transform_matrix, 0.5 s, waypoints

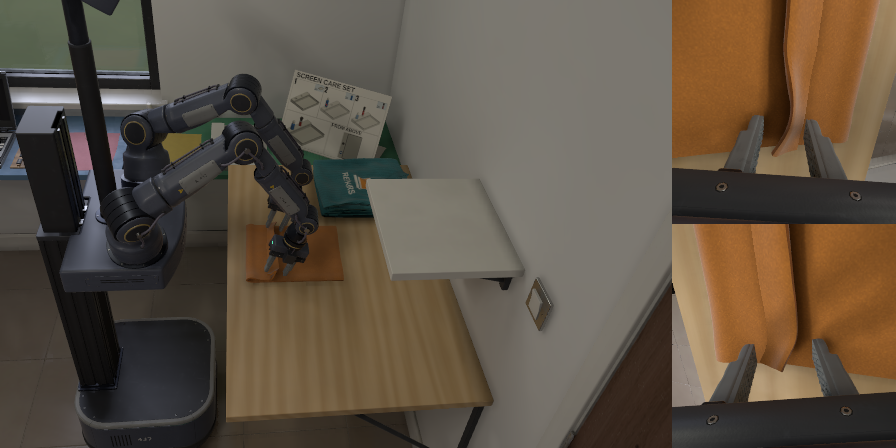R 449 -98 833, -35 5 -93, 94 1 -35, 50. L 455 109 833, -35 -5 -94, -94 2 35, 36. Base. Camera 337 -1443 2172, 16 75 -64, 99 -13 9
right matrix: 0.007 0.936 -0.352 0.449 0.999 0.012 0.052 -0.098 0.053 -0.352 -0.935 0.833; gripper: 0.050
left matrix: -0.001 -0.937 -0.348 0.455 -0.999 0.019 -0.050 0.109 0.053 0.347 -0.936 0.833; gripper: 0.036
base: 0.000 0.000 0.000

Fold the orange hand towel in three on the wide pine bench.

right matrix: 0.003 0.961 -0.277 0.457 0.999 0.012 0.051 -0.097 0.052 -0.277 -0.959 0.836; gripper: 0.060
left matrix: -0.005 -0.962 -0.273 0.463 -0.999 0.019 -0.049 0.109 0.052 0.272 -0.961 0.836; gripper: 0.060
